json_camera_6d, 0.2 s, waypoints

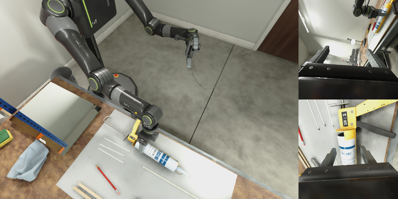R -17 215 788, -14 74 66, 51 -52 68, 68. L 217 -219 834, -16 76 -63, -8 63 77, 105. Camera 1612, -1 -53 -85
{"right": {"position": [-0.017, 0.215, 0.788], "rotation": [-0.847, -0.435, 0.307, 0.514, -0.519, 0.683], "gripper": 0.068}, "left": {"position": [0.217, -0.219, 0.834], "rotation": [-0.983, -0.180, 0.039, -0.084, 0.629, 0.773], "gripper": 0.105}}

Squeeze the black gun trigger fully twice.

{"right": {"position": [-0.012, 0.187, 0.762], "rotation": [-0.846, -0.436, 0.306, 0.514, -0.518, 0.683], "gripper": 0.068}, "left": {"position": [0.218, -0.219, 0.835], "rotation": [-0.983, -0.179, 0.039, -0.084, 0.629, 0.773], "gripper": 0.105}}
